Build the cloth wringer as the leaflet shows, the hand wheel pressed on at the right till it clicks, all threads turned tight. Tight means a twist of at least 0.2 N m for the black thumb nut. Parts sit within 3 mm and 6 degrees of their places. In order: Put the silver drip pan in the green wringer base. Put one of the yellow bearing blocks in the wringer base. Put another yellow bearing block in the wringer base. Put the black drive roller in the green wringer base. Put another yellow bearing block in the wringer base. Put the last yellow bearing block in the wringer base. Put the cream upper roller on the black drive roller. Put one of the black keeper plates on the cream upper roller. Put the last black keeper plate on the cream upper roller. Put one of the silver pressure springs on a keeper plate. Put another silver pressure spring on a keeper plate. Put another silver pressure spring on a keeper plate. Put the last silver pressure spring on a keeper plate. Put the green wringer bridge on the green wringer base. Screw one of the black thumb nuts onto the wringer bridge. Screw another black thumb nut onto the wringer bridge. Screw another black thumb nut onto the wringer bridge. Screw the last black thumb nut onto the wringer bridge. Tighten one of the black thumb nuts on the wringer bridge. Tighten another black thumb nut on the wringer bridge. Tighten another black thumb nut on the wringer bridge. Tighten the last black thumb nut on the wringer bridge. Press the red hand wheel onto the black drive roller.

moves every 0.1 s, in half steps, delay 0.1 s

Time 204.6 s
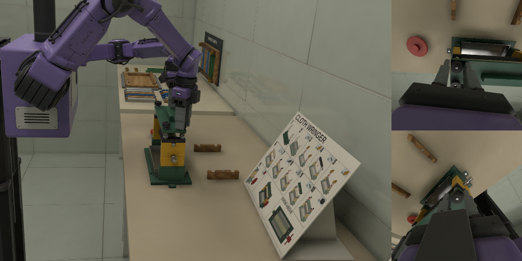C519 R498606561500600500471500404034e452507506 L486606623500600500517500402034e426567679

R502498500500358500500e548540444 L500498500500356500500e494466501
R502500500500356500500 L500498500500356500500
R500500500500358500500 L500500500500358500500
R500500500500358500500e542548454 L500500500500358500500e496468499
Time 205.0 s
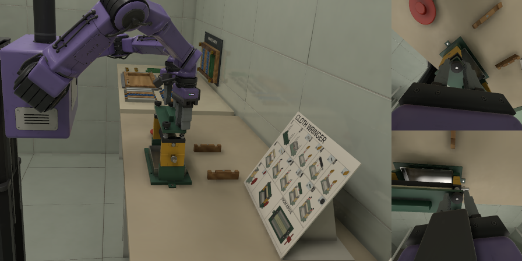C519 R498606561500600500552500414034e460514496 L486606622500600500585500447034e425561680

R500500500500358500500 L500500500500356500500
R500500500500358500500 L500500500500356500500e497470497
R500500500500356500500 L500500500500356500500
R500500500500356500500e531556469 L500498500500358500500e495470497
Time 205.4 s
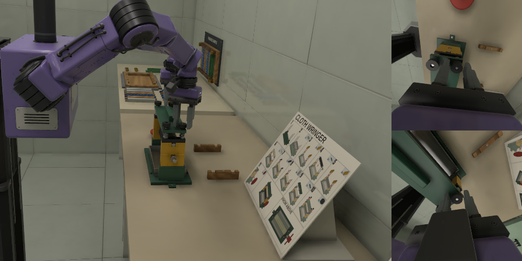C519 R498606561500600500598500480034e467522489 L486606622500600500596499527034e424555679

R500500500500358500500 L500498500500358500500
R500500500500358500500e529556476 L500498500498358500500e495470495
R500500500500358500500 L500500500498356500500
R500500500500356500500e524554481 L498500500500356500500e494468493
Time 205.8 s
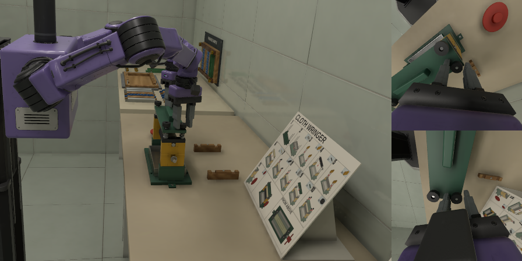C519 R498606561500600500580500560034e472531484 L486606622500600500545500589034e423550679

R500500500500358500500 L498500500500356500500
R500500500500358500500e519554487 L500498498500358500500e496468491
R500500498500358500500 L500498498500358500500
R500500498500364500500 L500500500500364500500e495468489
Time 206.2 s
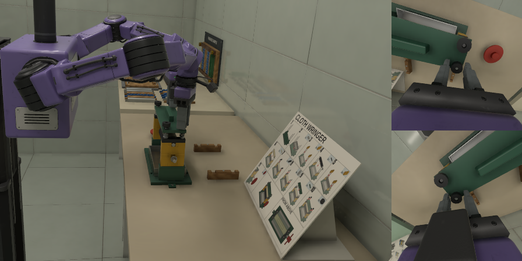C519 R498606561500600500510500599034e475540481 L486606622500600500464500593034e422544677

R500500500500402500500 L500500500500402500500
R500500500500454500482 L500500500500454500482
R500500500500524500500 L500500500500524500500
R500500500500580500500e493476504 L500500500500580500500e502524510
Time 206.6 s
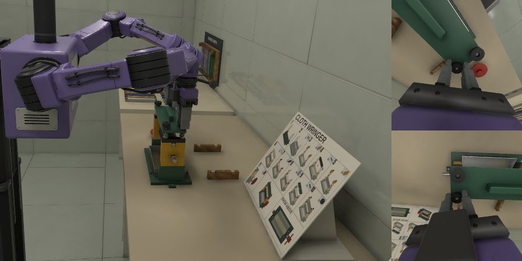C519 R498606561500600500461500592025e477546480 L486606622500600501423500564025e422540676

R500500500500614500500 L500500500500614500500
R500500500500628500500 L500498500498628500500
R500500500500632500500e485454512 L500498500498632500500e505536511
R500500502500632500500 L500498500500634500500
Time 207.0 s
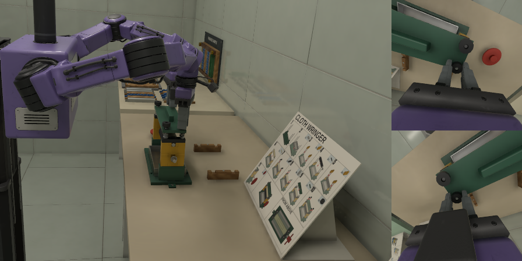C519 R498606561500600500522500597025e475541481 L486606622500600500476500597025e422543677

R500500502500632500500e483456515 L502500500500632500500
R500500502500632498500 L502500500500632500500
R500500502500632498500e478454520 L501500498500632500500e506534507
R500500502500632500500 L501500498500632500500
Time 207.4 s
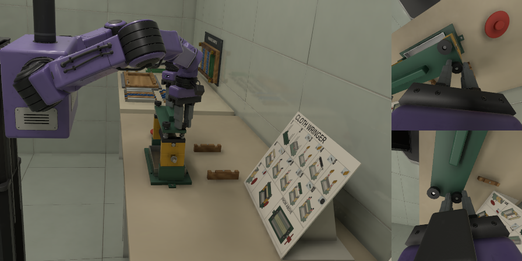C519 R498606561500600500584500555025e472533483 L486606623500600500550500586025e423549678

R500500502500632500500 L501500498500632500500
R500500502500632500500e473452530 L501500498500634500500e505532505
R501500504500632500500 L500500498498634500500
R501500504500632500500 L500498498498632500500e505536503
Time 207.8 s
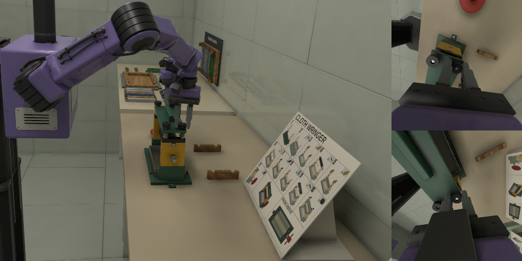C519 R498606561500600500598500481025e468524487 L486606623500600501596500527025e424554679

R503500503500632500500e468456537 L500500498498632500500
R503500503500632500500 L500500498498632500500
R502500501500632498500 L500500498500634500500
R502500501500632498500e461460547 L500500498500634500500e506530499
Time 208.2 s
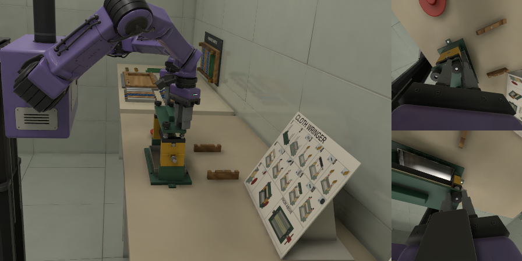C519 R497606561499600500558500418025e463517493 L486606623500600500588500453025e425560680

R502500501500632498500 L500500498500634500500
R502500501500632498500 L500500498500632502500e508536498
R502500501500632498500 L498500499500632502500
R502500501500632498500e457474557 L498498499500632502500
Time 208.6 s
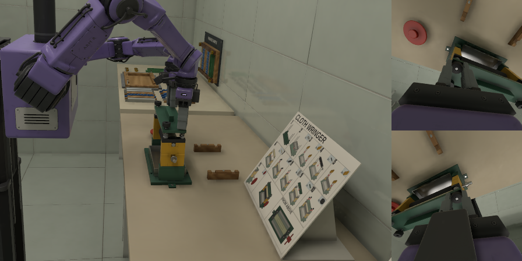C519 R497606561499600500485500401025e456510501 L486606623501600500530500405025e426565679

R502500501498632499500 L498498499500632500500
R502500500498632499500 L498500500500632500500e505534495
R502500500498632499500 L498500500500634500500
R502500500498624499500 L498500500500626500500e504542493
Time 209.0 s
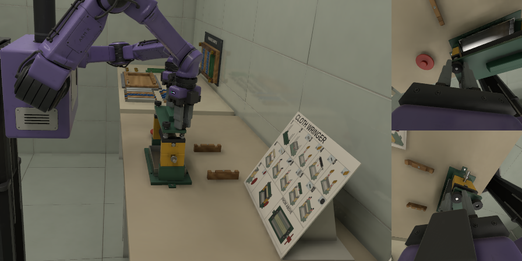C519 R498606561499600501420500439025e448506510 L486606622500600500455500411025e426570679

R502500500498588499500 L498500500500590500500
R502500500498548499500 L498498500500548500500
hold
hold
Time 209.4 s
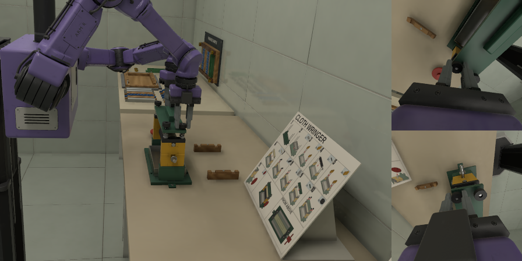C519 R498606561500600500401500483025e443505518 L486606622501600500419500442025e427575678

hold
hold
R502500500500452500510 L500498498500454502510
R502500500500406500509e534508456 L500498498500408502500
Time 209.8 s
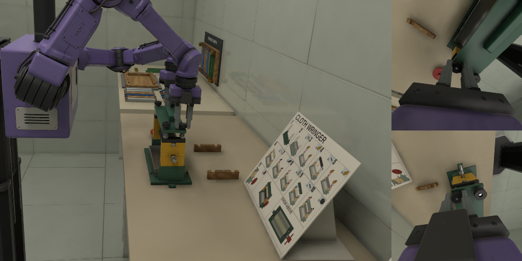C519 R498606561500600500401500484025e442505518 L486606623501600500419500442024e427575678

R502500500500370500500 L500500500500372500500
R500500498500360500500 L502500500500360500500e492468508
R500500500500356500500e550522438 L500500500500358500500
R498500500500356500500 L500500500500356500500
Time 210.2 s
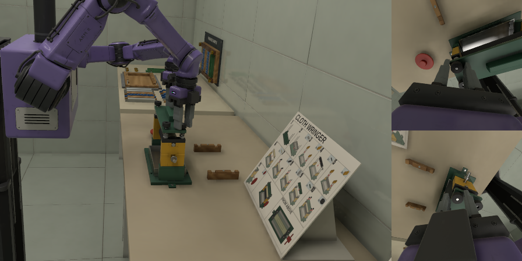C519 R498606561500600500436500423034e448506510 L486606622500600500476500403034e426570679

R500500500500356500500 L500500500500356500500
R502500500500358500500e547536442 L500498500500356500500e495462503
R500500500500358500500 L500498500500356500500
R500500500500358500500 L500500500500358500500e494466501
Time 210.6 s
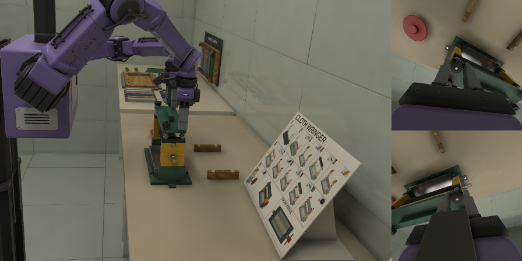C519 R498606561500600500514500401034e456511500 L486606622500600500556500417034e425564679

R500500500500358500500 L500500500500358500500
R500500500500358500500e542552454 L500500500500358500500e496470499
R500500500500358500500 L500498500500356500500
R500500500500358500500 L500500500500356500500e496474499
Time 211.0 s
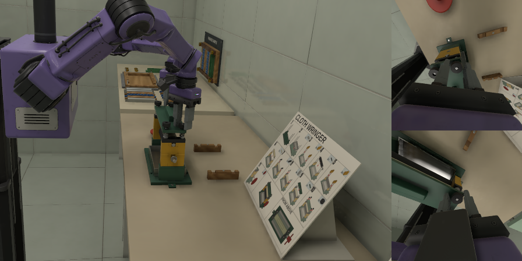C519 R498606561500600500577500436034e464518492 L486606622501600500597499475034e425558679

R502500500500356500500e535554466 L500498500500356500500
R500500500500356500500 L500500500498356500500
R500500500500358500500e530556474 L500500500498356500500
R500500500500358500500 L500500500500358500500
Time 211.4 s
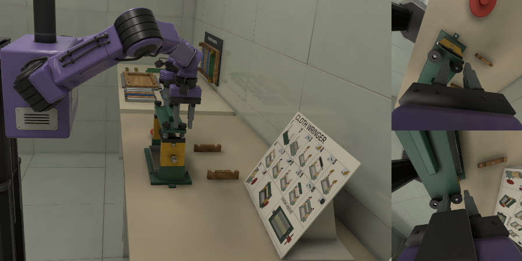C519 R498606561500600500597500524034e470527486 L486606622500600500577500564034e424553679

R500500500500358500500 L498498500500358500500e496466493
R500500500500358500500 L498498500500358500500
R500500500500358500500e521554484 L498500500500356500500e496470491
R500500500500356500500 L500500500498356500500
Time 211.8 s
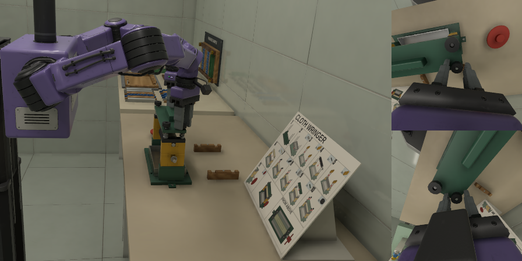C519 R498606561500600500548500588034e474536482 L486606622500600500505500600034e423547678

R500500500500356500500 L500500500498356500500e496470491
R500500500500364500500 L500498500500364500500
R500500500500404500500 L500500500500404500500
R500500500500456500481e505520497 L500500500500454500482
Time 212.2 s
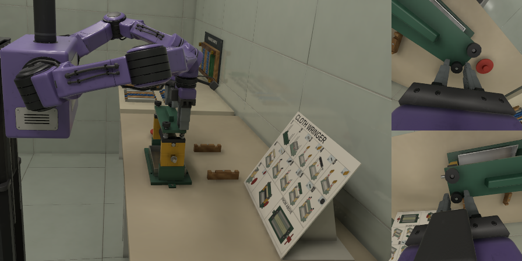C519 R498606561500600500469500595034e477544481 L486606622500600500431500573034e422541676

R500500500500524500500 L500500500500524500500
R500500500500578500500 L500498500500580500500e504524507
R500500500500614500500 L500498500500614500500
R498500500500628500500e487458507 L500498500500628500500e505538511
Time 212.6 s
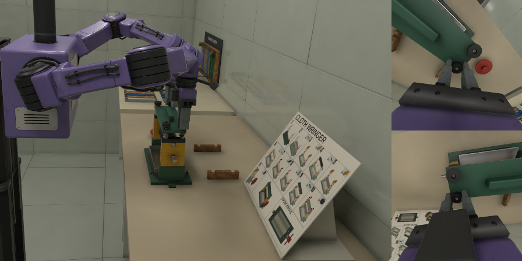C519 R498606561500600499483500599025e477545481 L486606622500600500442500582026e422541676

R498500500500632500500 L500498500500632500500
R499500502500632498500 L500498500500632500500
R499500502500632498500e481452515 L500498500500632500500e506534507
R499500502500632498500 L500498500500632500500
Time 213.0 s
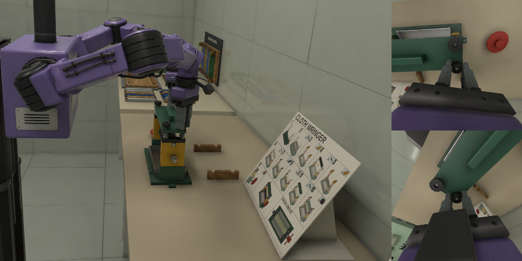C519 R498606561500600500555500583025e474537482 L486606623500600500514500599026e423546678

R499500502500632500500 L500498500500634500500
R500500502500632500500e477452522 L500498498500634500500e505532505
R501500504500632498500 L500498498500632500500
R501500504500632498500e476454527 L500498498500632500500
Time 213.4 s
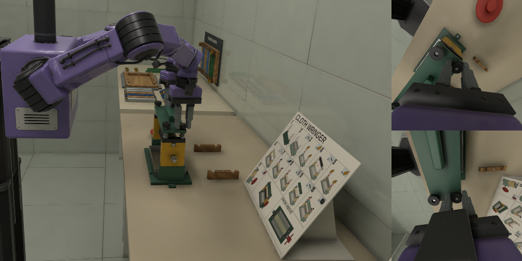C519 R498606561500600500598501522025e471529485 L486606623500600500579500561026e423552679

R501500504500632498500 L500498498500632500500e505530503
R501500504500632498500 L500498498500632500500
R503500503500632498500 L500498498500632500500e506534500
R503500503500632498500 L500498498500634500500
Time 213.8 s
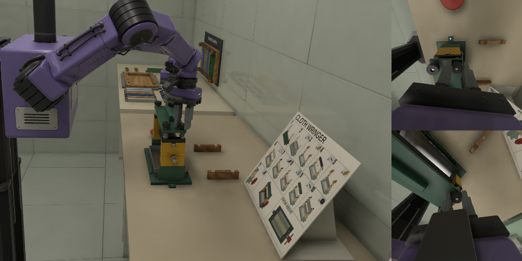C519 R497606561499600499585500448025e466521490 L486606623500600500599500489026e424557680

R503500503500634498500e461456543 L500498498500634500500
R503500503500634498500 L500498498500634500500
R503500503500632498500 L500498498500632500500e506534499
R504500501500632498500 L500498498500632500500
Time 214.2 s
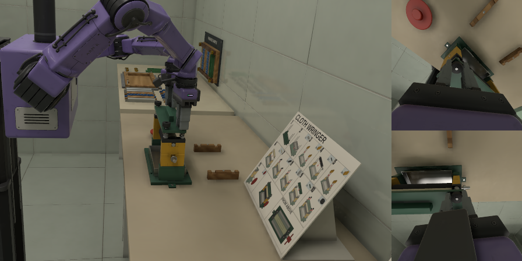C519 R497606561499600500525500403025e460514496 L486606623501600500563500423026e425562680

R504500501498632499500e456468555 L500498498500632500500
R504500501498632499500 L498498499500632502500
R504500501498632499500 L498498500500632502500e507534494
R504500501498634499500 L500498500500634500500
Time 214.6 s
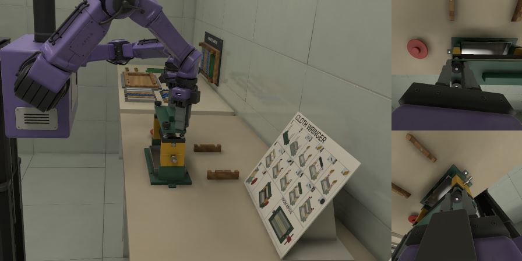C519 R497606561499600501452500412025e453508505 L486606622500600500493500400026e426567679

R504500499498634499500e454484561 L502500500500634500500
R502500500498628499500 L502500500500626500500
R500500502500592498500 L502500500500592500500
hold
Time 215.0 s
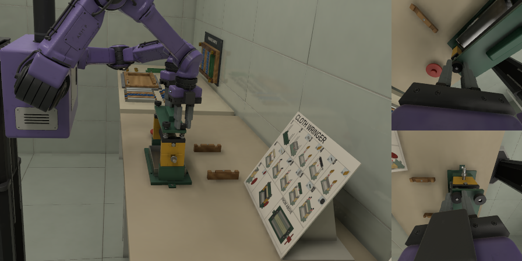C519 R498606561499600500405499468024e445505515 L486606623500600500427500431024e427573678

hold
hold
L500500500500506500500
hold
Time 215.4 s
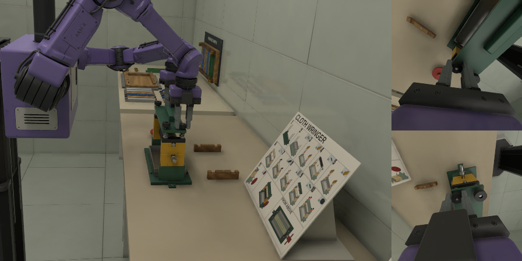C519 R498606561500600500402500480024e443505518 L486606622500600500419500441025e427574678

hold
hold
R502500501500504500516 L500500500500504500515
hold
hold
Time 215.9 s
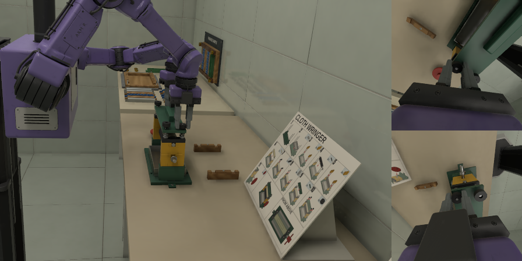C519 R498606561500600500402500481033e443505518 L486606622500600500419500442025e427574678

hold
hold
L500500498500500500500
hold
L500500500
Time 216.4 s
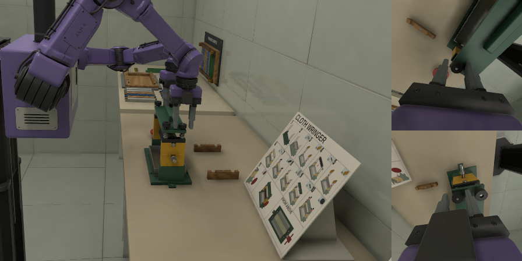C519 R498606561500600500402500482040e443505518 L486606622500600500418500443040e427574678

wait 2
R500492498500456500500 L500492500500458500500e499490502
R500486498500412500500e525502452 L500484500500414500500e499472504
R500480500500380500500e536506437 L500478498500382500500e497458505
R500480500500370500500e539512434 L500474498500372500500e495450505
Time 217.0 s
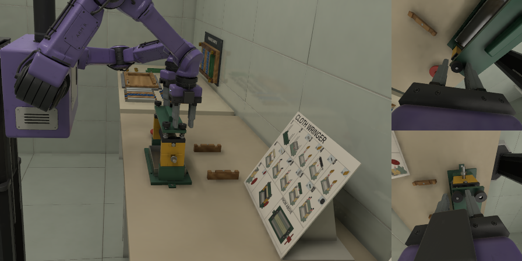C519 R498605561500600499407500463040e445505515 L486605623500600500431500428040e427573678

R502478500500366500500 L497474497500370500500e493452506
R500480500500366502500 L494476500500368500500e489450507
R494482500500366502500 L485480498500368500500e485452508
R484484496500366502500 L476484496500368500500e482458509
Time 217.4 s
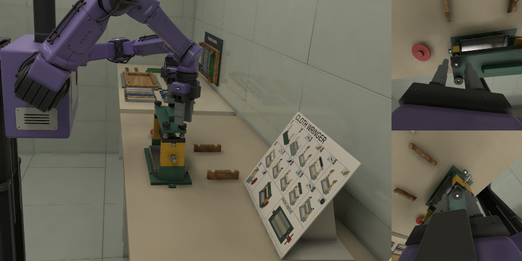C519 R498602561500600500459500409040e452507504 L486601622500600500498500400040e426565679

R476486494500366500500 L469486493500368500500
R471488493500366500500 L466488494500368500503
R470488495500366500500e529530445 L466490494500368500500e475460508
R472490495500366500503e532534446 L469494493500368500500e477466508
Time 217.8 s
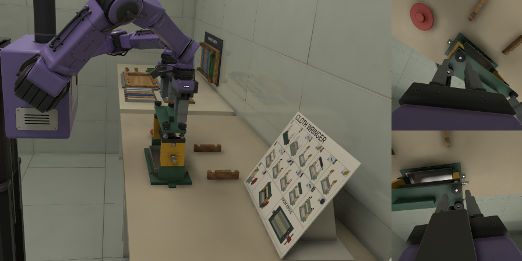C519 R495599561500600500536500407040e457511494 L481599621500600500568500427043e423557680

R474492494500366500500e533540450 L474500494500368500500e481470505
R476498494500366502500e532542457 L478504495498368500500e482472503
R478502495500366502500e532546463 L479506497498368500500e482474503
R481506497500366502500e533550467 L481508497498368500500e484474502
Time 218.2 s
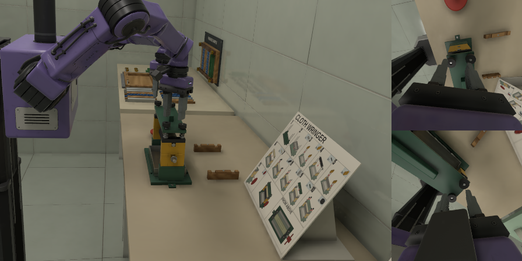C519 R490598560500600500591500459043e462517485 L476598620501600500600499495043e419552682

R481508497500366500500e532552471 L483510496500368502500e487474499
R483508496500366500500e530552474 L487512497500368502500e489476499
R484508496500364500500e529552476 L493514498500368502500e493476496
R487510497500364500500e528554480 L498514499500368500500e493476496
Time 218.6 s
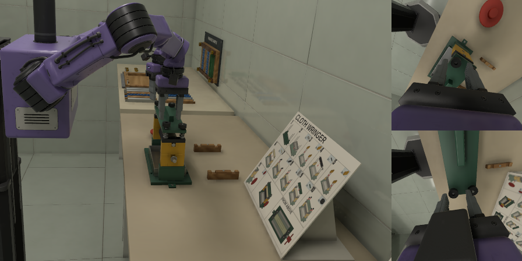C519 R487599559500600500593500536043e467526480 L473600620500600500575500566043e417548682

R491512498500366500500e527556485 L500514500500368500500e495476495
R496514499500366500500e526558487 L500514500500368500500e494476493
R500514500500366500500e524558490 L500512500500368500500e494476493
R500514500500366500500e523558492 L500510500500368500500e494474491
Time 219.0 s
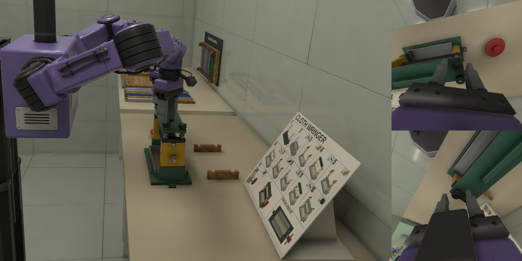C519 R485601559500600500541500591043e472535477 L473602620500600500508500600043e416543681

R500512500500366500500e519556495 L500508500500368500500e494472491
R500512500500366500500e517556496 L500506500500368500500e493468489
R500510500500366502500e515554496 L498506500500368500500
R500508500500364500500e514552498 L500504500500376500500
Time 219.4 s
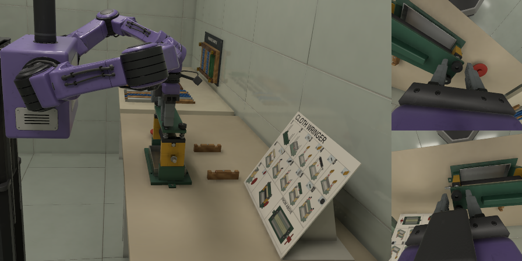C519 R485603559500600500464500593043e475545476 L473604620500600500437500577043e415539679

R500506500500364500500e513552501 L500504500500412500500
R500506500500366500500 L500502500500452500500
R500506500500366502500
R500506500500372500500e508554500
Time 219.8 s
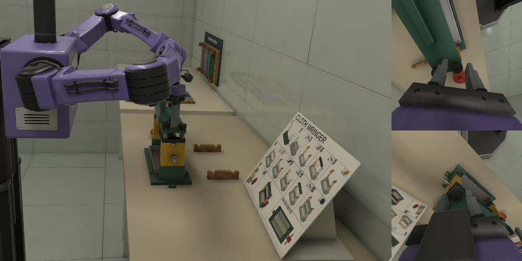C519 R485604559500600500408500540043e477553476 L473605620500600500405500531043e414534677

R500504500500408500500
hold
hold
hold
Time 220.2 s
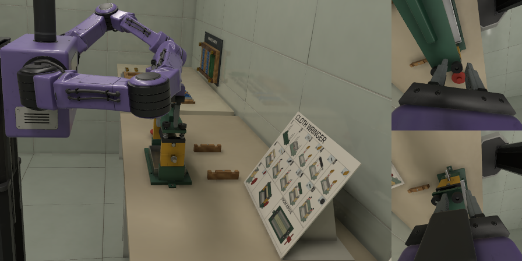C519 R485605559500600500401500483043e479560476 L473605620500600500404500529043e414534677

hold
hold
R498500500500546500473 L500500500500546498473e500518506
R498500500500592500500 L500500500500592498500
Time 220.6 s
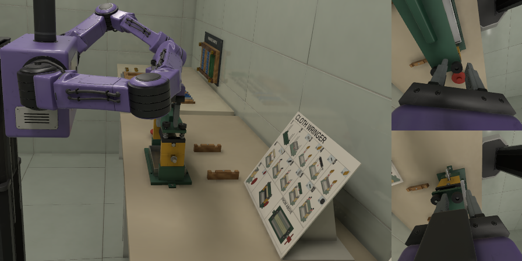C519 R485605559500600500401500483042e479560476 L473605620500600500405500530043e414534677

R498500500500628500500 L500500500500628498500e504540515
R500500500500640500500 L500500500500640500500
R500500500500642500500e489450497 L500500500500642500500e509538512
R500500500500642500500 L500500500500642500500
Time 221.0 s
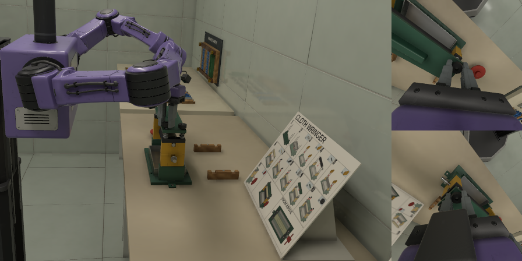C519 R485605559500600500414500551024e477554476 L473605620500600500447500585024e415539679

R500500500500642500500e488452501 L502500500500642498500e505536511
R500500500500642500500 L502500500500642498500
R498500500500642500500e485450506 L502500500500642500500e506536509
R498500500500642500500 L502500500500644500500
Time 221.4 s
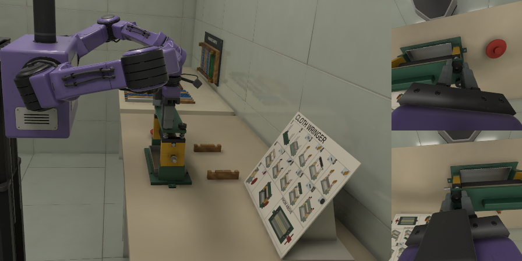C519 R485605559500600500479500598024e475545476 L473605620500600500526500596024e416545681

R498500500500644500500e482448511 L502500500500644500500
R499500502500644500500 L501500498500644498500
R499500502498642500500e479448516 L501500498500642500500e508532506
R499500502498642500500 L500500498500642500500
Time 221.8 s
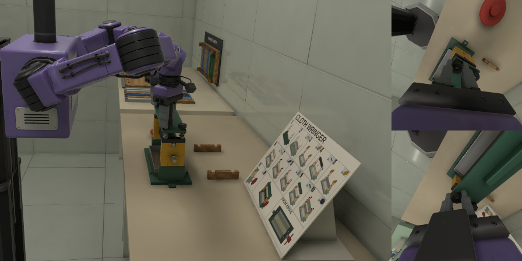C519 R485605559500600500550500587024e472536477 L473605620500600500584500554024e417550682

R499500502498642500500e474446521 L500500498500642500500
R499500502498644500500 L500500498500644500500
R499500502500644500500e470446526 L500500498500644500500e507530502
R500500502500642500500 L500500498500644500500
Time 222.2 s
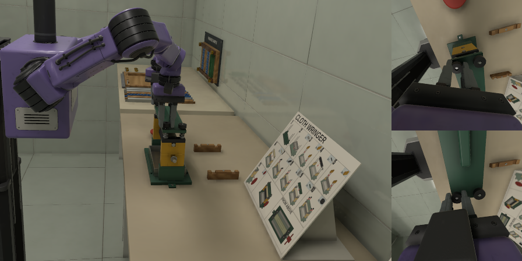C519 R485605559500600500599500512024e468527480 L473605620500600500594500465024e417555683

R500500502500642500500e465446534 L500500498500644500500
R500500502500642500500 L500500498500644500500
R500500502500644500500e459448541 L498500499500644500500e506532500
R500500502500644500500 L498500499500642500500
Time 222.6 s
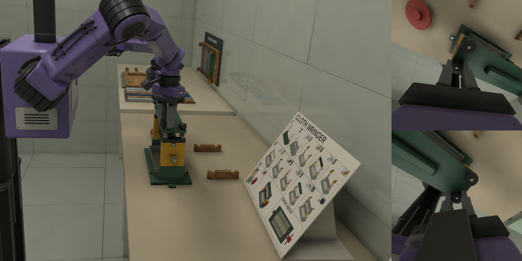C519 R485605559500600500576500435024e462518485 L473605620500600500537500407024e418559683

R500500502500642500500 L498500499500642500500
R500500502500634500500e453456549 L498500499500636500500e506532499
R502500501500596500500 L498500500500598500500
R502500501500554500500
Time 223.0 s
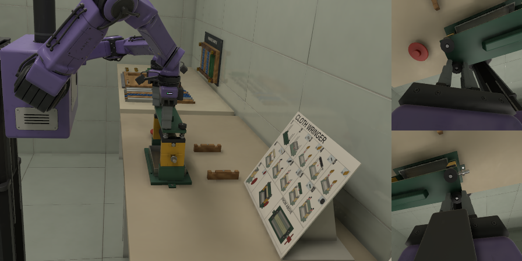C519 R485605559500600500506500400024e454509493 L473605620501600500459500409024e419565683

hold
hold
hold
L498500500500500500500
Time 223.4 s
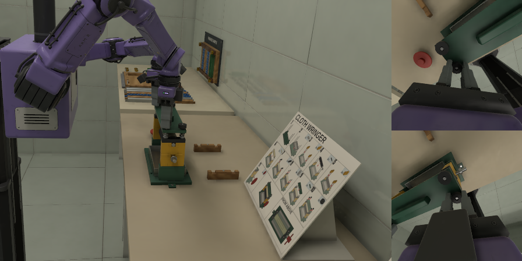C519 R485605559500600500490500400024e451507495 L473605620501600500446500416024e420567683

R502500501500474500510 L498500500500476500510
R502500501500434500500 L498500500500430500500
R500500500500398500500e541536459 L498498500500390500500e496476501
R500500500500378500500 L500498498500366500500
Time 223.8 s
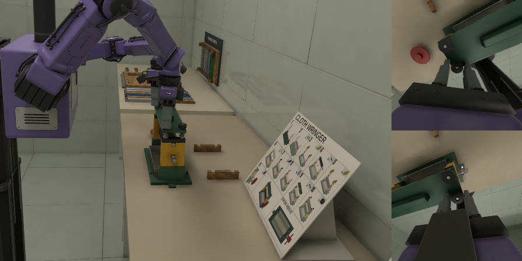C519 R485605559500600500511500401034e453508494 L473605620501600500465500406034e419565683

R500500498502370500500 L500500498500360500500
R500500500500370500500e543550458 L500500500500358500500e496472501
R500500500500370500500 L500500500498356500500
R500500500500370500500 L500500500498356500500
